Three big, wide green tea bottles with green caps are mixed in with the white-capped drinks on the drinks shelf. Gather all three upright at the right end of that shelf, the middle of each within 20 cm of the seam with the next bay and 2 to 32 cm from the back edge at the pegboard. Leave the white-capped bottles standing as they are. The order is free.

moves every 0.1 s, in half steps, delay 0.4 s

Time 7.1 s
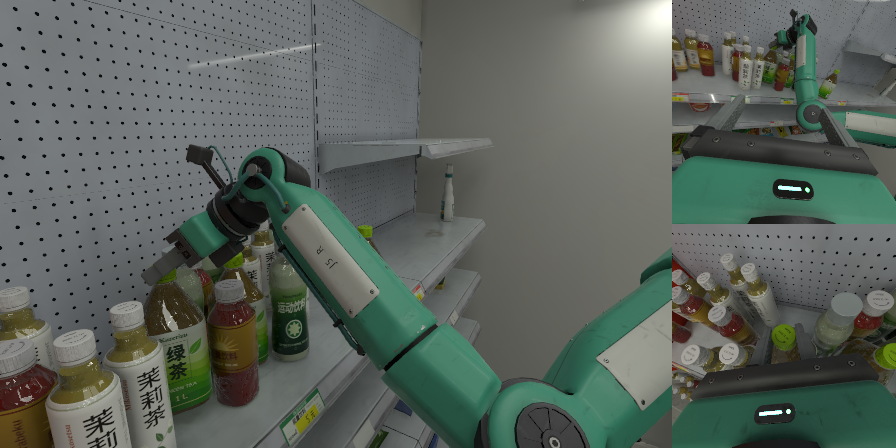C514 R437544372420559510513500599032e541565318 L536535269441514579579488561110e601610196

R507386500501502502500
R512386499501504502500
R519386499501506502500
R529392506500508503500
R542396517500508503500
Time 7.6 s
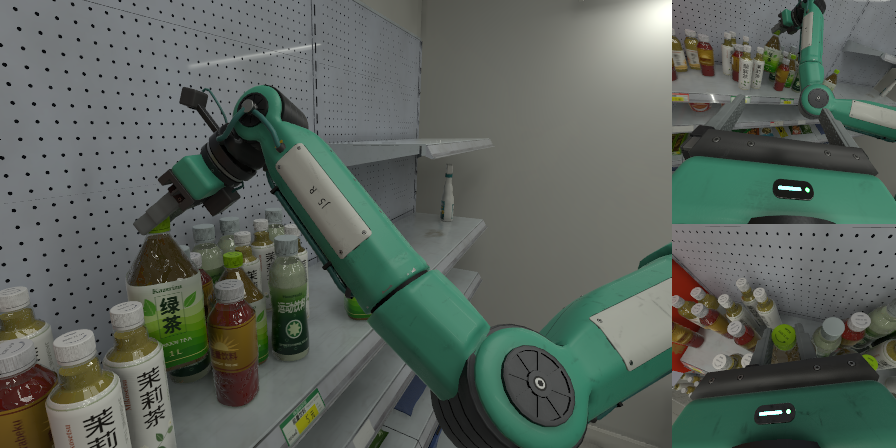C514 R437524372420559510513500599032e538553321 L536535269441514579579488561110e601610196

R555408532501508502500e493448522
R563422551501508502500e494464526
R564438567501510502500
R564450577501512502500
R563460583500512500500
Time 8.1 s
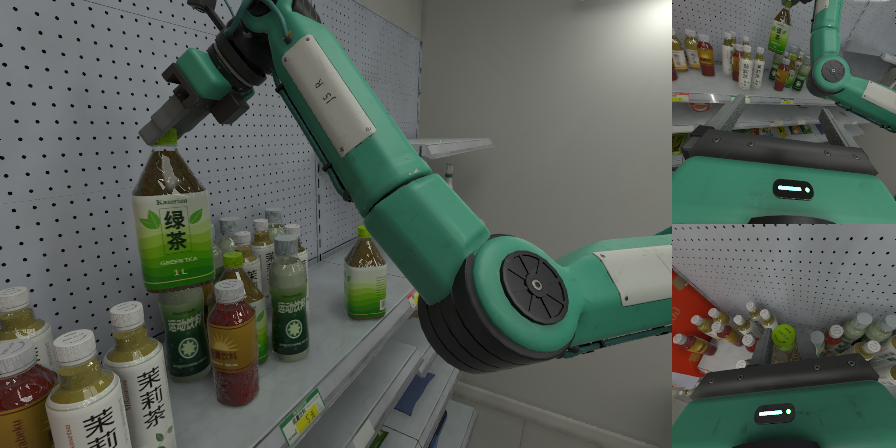C514 R443497375420558516519500598032e535534324 L536535268441514579579488561110e601610196

R560468585500512500500
R558474589501512502500
R558480593501512502500
R557486592501512502500e490494551
R556490593500514503500
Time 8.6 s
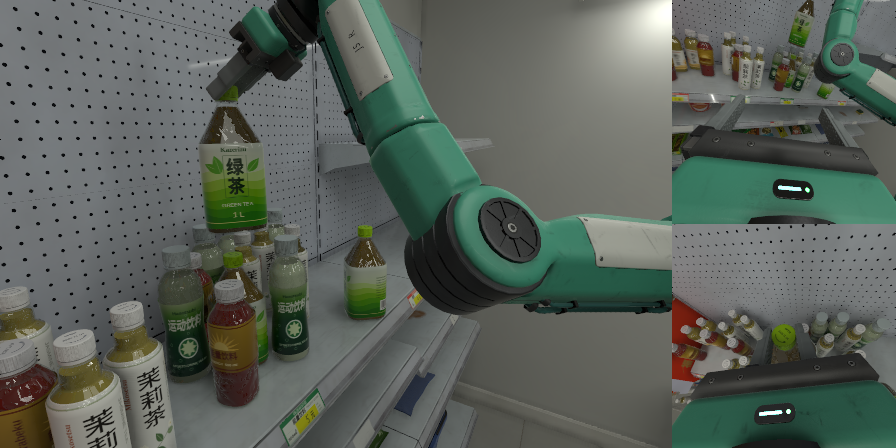C514 R460484396423559524529500596032e533524332 L536535269441514579579488561110e601610196

R551496594501514502500
R550500595501512502500
R548502593501512502500
R550508592500514500500
R548514593500514500500e497512558
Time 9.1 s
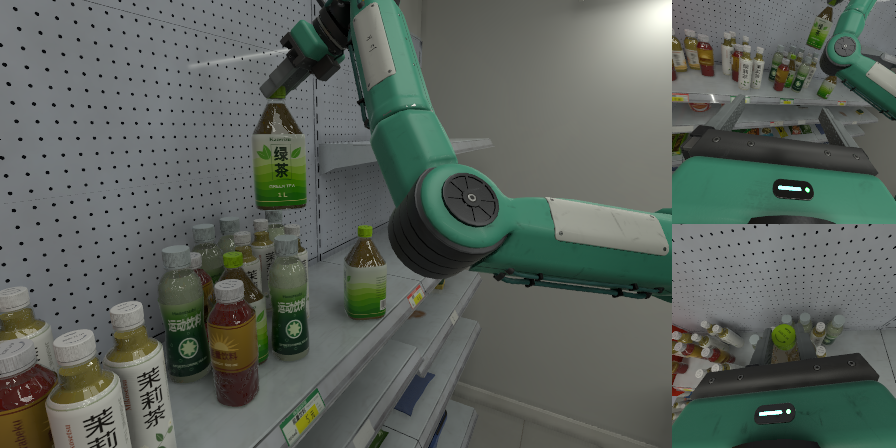C514 R474482422426558533541501591032e530521346 L536535269441514579579488561110e602609196

R546520593501512502500
R543526589501512502500
R542532588501512502500
R539538583501512502500
R537546577501510502500
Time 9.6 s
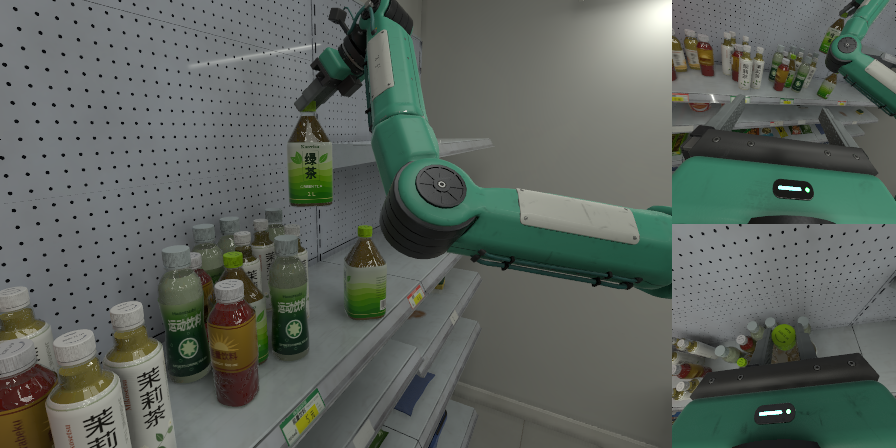C514 R485486450431559542552500586032e529520361 L536535269441514579579488561110e601610196

R535556573500510500500
R531562569500510500500e503546542
R527568559501510502500
R525578553501510502500
R520584542501510502500
